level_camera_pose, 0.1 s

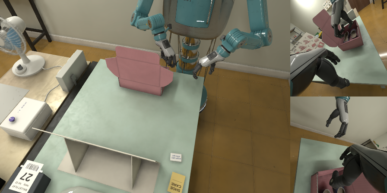R 102 712 802, 0 100 0, 48 0 -88, 27, tips 16 18 106, 16 76 107, 6 43 74. L 274 712 722, -1 100 0, 96 1 27, 66, tips 15 -7 125, 21 -87 125, 4 -88 125. Base. Camera 850, -2 78 63, 100 3 0
R526678451500600500548500412027t500500500i500500500m500500500 L569678430499600500596501527066t500500500i500500500m500500500 B500500500

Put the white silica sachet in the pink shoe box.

B497561483
